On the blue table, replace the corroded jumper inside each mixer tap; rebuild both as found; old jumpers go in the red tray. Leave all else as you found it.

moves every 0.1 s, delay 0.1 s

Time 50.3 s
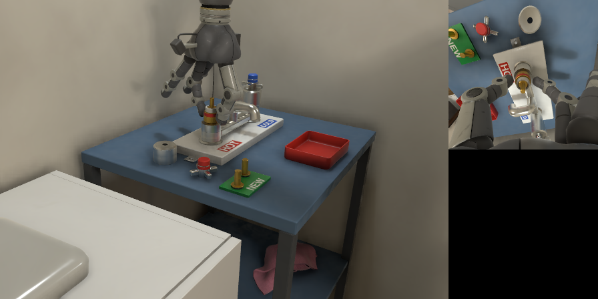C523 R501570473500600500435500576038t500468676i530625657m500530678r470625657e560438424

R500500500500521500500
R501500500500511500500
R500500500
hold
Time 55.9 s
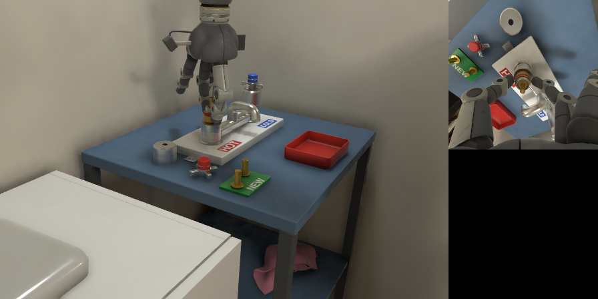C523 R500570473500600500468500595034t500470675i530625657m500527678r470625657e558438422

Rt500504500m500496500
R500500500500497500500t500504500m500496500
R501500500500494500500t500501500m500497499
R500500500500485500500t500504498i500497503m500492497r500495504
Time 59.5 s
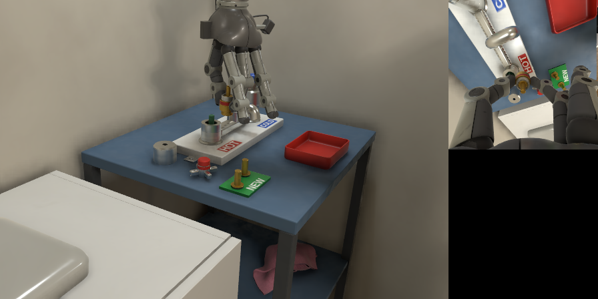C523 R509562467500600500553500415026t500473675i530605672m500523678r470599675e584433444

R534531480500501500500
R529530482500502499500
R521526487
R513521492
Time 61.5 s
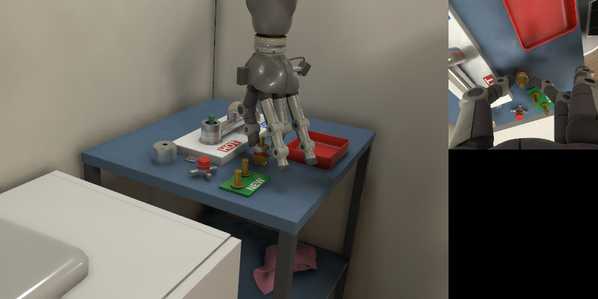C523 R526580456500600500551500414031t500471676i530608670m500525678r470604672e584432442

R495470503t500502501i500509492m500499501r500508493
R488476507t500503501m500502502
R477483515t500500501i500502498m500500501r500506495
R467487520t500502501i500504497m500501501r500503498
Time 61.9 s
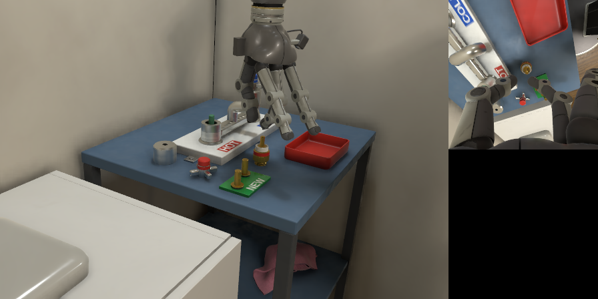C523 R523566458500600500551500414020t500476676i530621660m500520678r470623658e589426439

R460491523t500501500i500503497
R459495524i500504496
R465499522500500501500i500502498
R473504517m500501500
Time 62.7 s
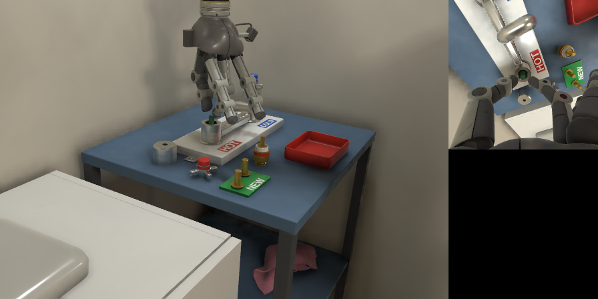C523 R501568472500600500551499414020t500477676i530625657m500520678r470625657e577440448

R500507500
R500504500
hold
hold
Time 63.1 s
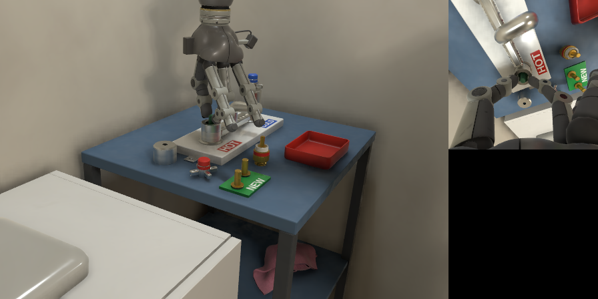C523 R501571472500600500551500414020t500477676i530625657m500520678r470625657e576442449

hold
Rt500505500m500495500
hold
R500500500500499500500m500495500
Rt500505500m500495500
Rt500505500m500495500
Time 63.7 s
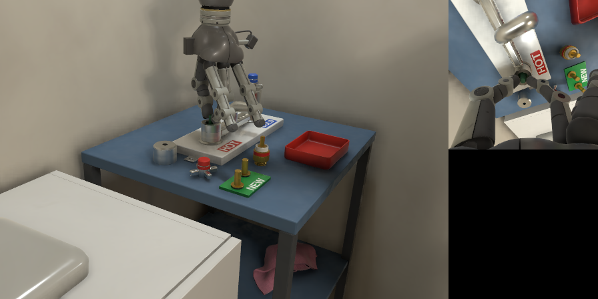C523 R501571472500600500552500414011t500481676i530625657m500516678r470625657e576442449

R500499500t500501500m500498499
R501498500500501500500t500503498i500497502m500493497r500499501
R500497500t500507496i500493506m500488494r500495505
R500492500t500509496i500493506m500485494r500492507
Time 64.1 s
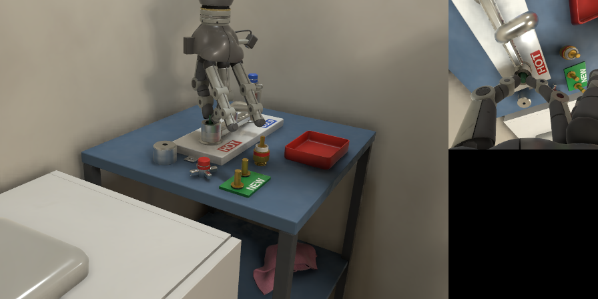C523 R501570472500600500552500414009t500483676i530625657m500515679r470625657e576441449

R500486500i500492506m500486494r500492507
R502480500i500492506r500492506
R507477499i500492506r500491506
R519482498i500492505r500493505
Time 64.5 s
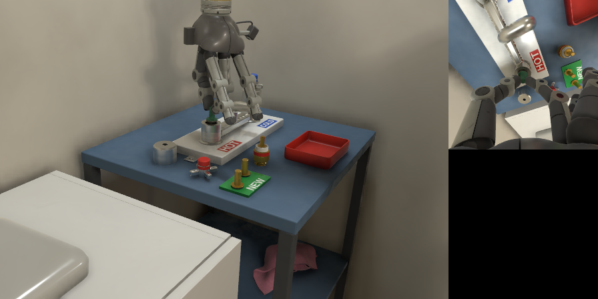C523 R501565472500600500551500414007t500484675i530615665m500513678r470616665e578439447

R532490496i500492505r500492505
R543497495i500492505r500492505
R549501495i500492505r500494503
R551504494i500492504r500495502
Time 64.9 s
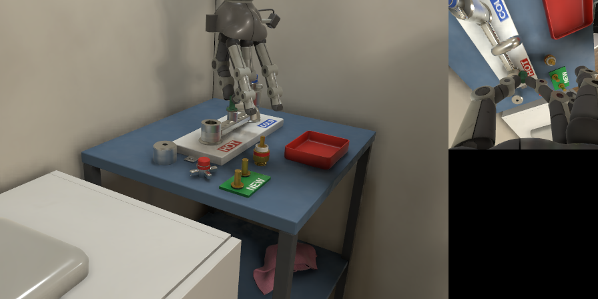C523 R514559470500600500551500414007t500484675i530605671m500513678r470606671e588430443

R551506494i500494503r500496502
R550508495i500496502r500495503
R549510495i500496502r500494503
R545513495i500497501r500497501
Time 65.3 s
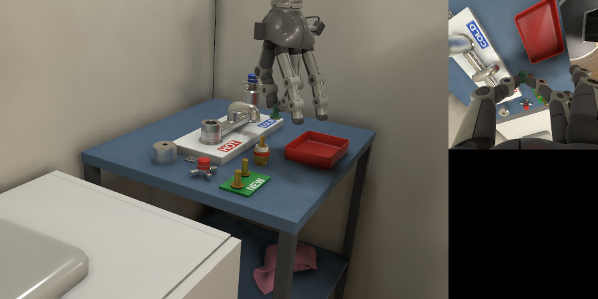C523 R536562467499600500551501414007t500484675i530597675m500513678r470600674e600422438

R538516495
R524521497t500509497r500498500
R511525499
R504526500
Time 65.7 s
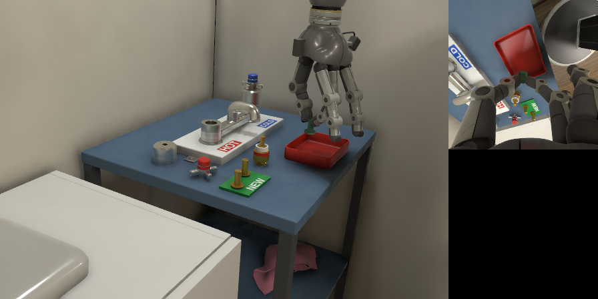C523 R552569465499600500551500414007t500484675i530594676m500513678r470596676e605421438

R501522500
R500515500
R499510500
R499506500
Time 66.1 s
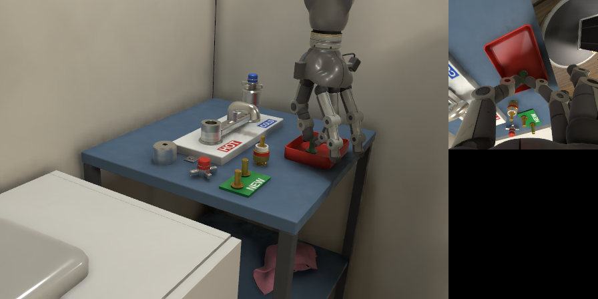C523 R553579465500600500551500414006t500484675i530594676m500514678r470594676e600425444

R500504500
hold
hold
hold
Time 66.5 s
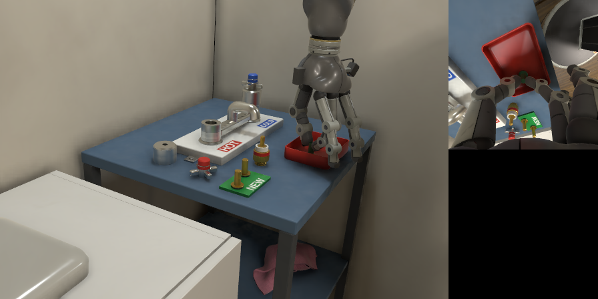C523 R553581465500600500551500414006t500484675i530594676m500514678r470594676e599427445

Rt500504498m500493497
Rt500501500m500499500
R500499500t500498500m500501500
R500497500t500497500m500502500
R501491500t500496500m500503500
R500486499t500496500i500502499m500504500r500502499
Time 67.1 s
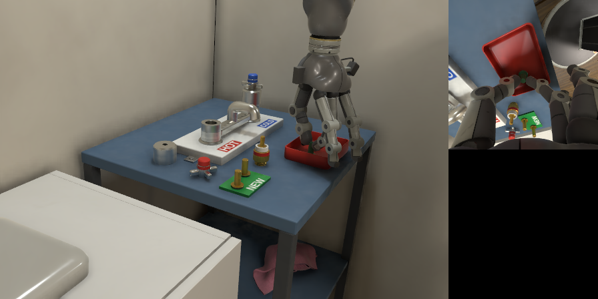C523 R553580465500600500551500414011t500482676i530594676m500516678r470594676e599426444

R498481498i500513494r500513494
R493478495i500520489m500503500r500520489
R484483487i500519488
R473490479t500499500i500514490r500515489
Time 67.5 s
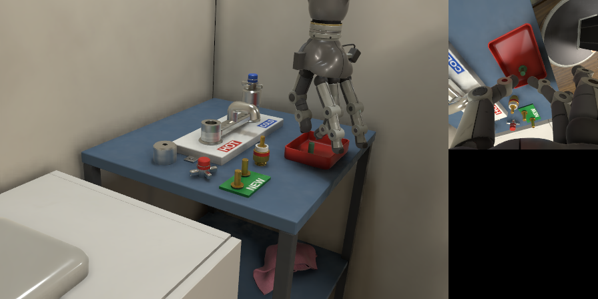C523 R552573464500600500551500414018t500478676i530606671m500519678r470605671e603422439

R464495473i500512491r500512491
R460499469
R460502468i500505496r500505496
R461505469r500503498
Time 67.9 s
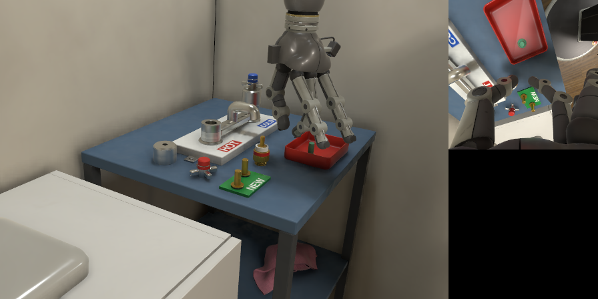C523 R537570453500600500551500414020t500477676i530623659m500520678r470621660e595423436

R466506474i500501499r500502498
R473507479
R481507485
R488507490r500505496e486505496
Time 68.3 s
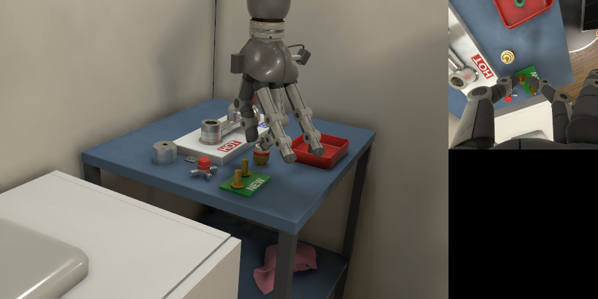C523 R522572442500600500551500414020t500477676i530624658m500520678r470622659e584427435

R493506495i500502498r500505496
R497505498
hold
hold
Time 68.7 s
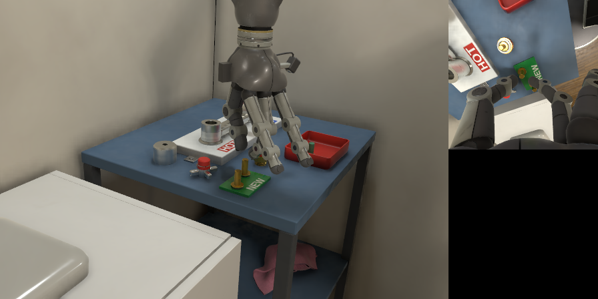C523 R518575439500600500551500414020t500477676i530623659m500520678r470624658e579429434

hold
R499503501
R499506502
R499509502
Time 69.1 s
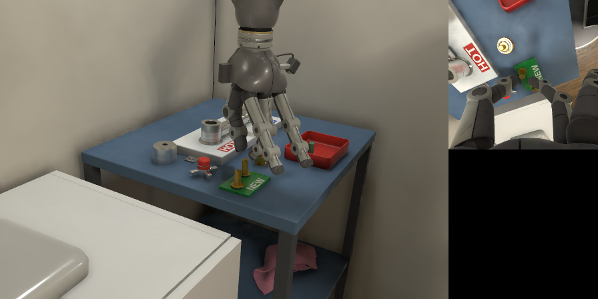C523 R518576439500600500551500414020t500477676i530623659m500520678r470625657e579429435

R500510500
R500508500
R500504500
hold
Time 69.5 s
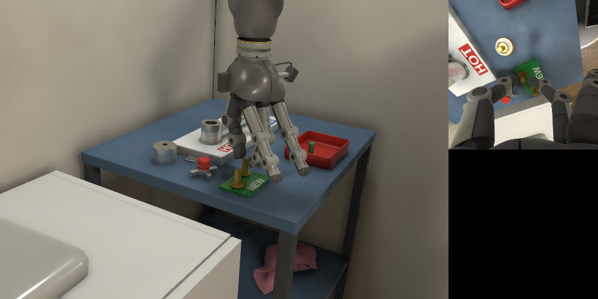C523 R517579439500600500551500414020t500477676i530623659m500520678r470625657e577431436

hold
hold
R499500500t500505500i500502498m500495500
R499500499
Rt500505500m500495500
